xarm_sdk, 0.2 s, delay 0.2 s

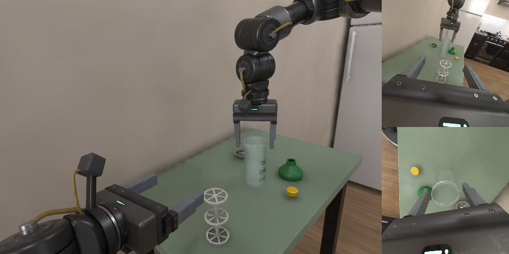R 464 -349 133, 0 0 -100, 95 30 0, 80. L 483 -8 190, -3 -99 -17, -100 3 0, 92. Camera 247 249 432, 55 -76 -36, -83 -56 -9
right.set_servo_cartesian([464.0, -349.4, 133.0, -180.0, -0.1, 107.4])
right.set_gripper_position(618)
left.set_servo_cartesian([482.9, -8.2, 189.8, 179.3, -80.3, -91.1])
left.set_gripper_position(712)

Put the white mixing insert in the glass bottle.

right.set_servo_cartesian([463.6, -258.6, 161.7, -180.2, -0.1, 110.6])
right.set_gripper_position(595)
left.set_servo_cartesian([482.2, -7.7, 190.2, 179.6, -80.3, -91.3])
